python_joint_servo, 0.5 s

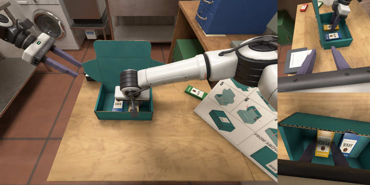R joints 86 5 -111 89 -115 69 94, 491 23 25, 34 -1 -94, 3 100 0, 48. L joints 90 48 -102 54 143 -81 -94, 565 271 174, -1 -71 -71, -100 2 0, 52. Torso joints 381. Base. Head 0 52. Camera 145 0 543, 62 0 -78, 0 -100 0
right.servo_j([1.501, 0.094, -1.930, 1.553, -2.013, 1.207, 1.649])
right.gripper.move(0.048)
left.servo_j([1.579, 0.842, -1.779, 0.941, 2.489, -1.409, -1.634])
left.gripper.move(0.052)
torso.move(0.381)
base.move(0.000, 0.000, 0.000)
head.move(0.001, 0.902)

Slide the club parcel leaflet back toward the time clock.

right.servo_j([1.496, 0.092, -1.933, 1.548, -2.014, 1.203, 1.648])
right.gripper.move(0.064)
left.servo_j([1.578, 0.841, -1.779, 0.938, 2.490, -1.410, -1.635])
head.move(0.000, 0.901)
